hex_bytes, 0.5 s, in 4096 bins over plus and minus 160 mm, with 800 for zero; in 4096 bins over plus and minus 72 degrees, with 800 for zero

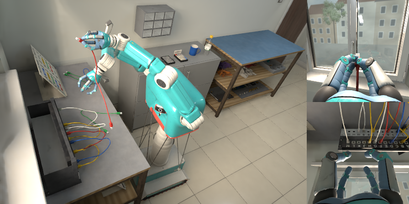R -280 836 1002, -56 76 -33, -10 -45 -88, 46, tips 0 -30 123, 30 0 123, 0 30 123, -30 0 123. L -242 478 917, -74 -27 -61, -29 -69 66, 2, tips 0 0 121, 7 0 123, 0 -16 122, -15 0 122. Base. Camera 1164, 10 66 75, 99 -14 0

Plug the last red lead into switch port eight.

83F7CA7B3800800800A21800800800800800800800800800800800800800800800800800800FFF80080080080080080080D800800800800800800800800
